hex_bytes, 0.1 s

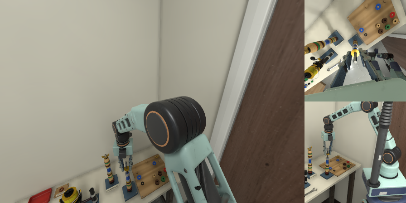R -149 572 403, 0 100 0, 99 0 10, 30. Base. Camera 799, 0 38 93, 100 0 0

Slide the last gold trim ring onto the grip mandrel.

801802883800800800D0C800800800
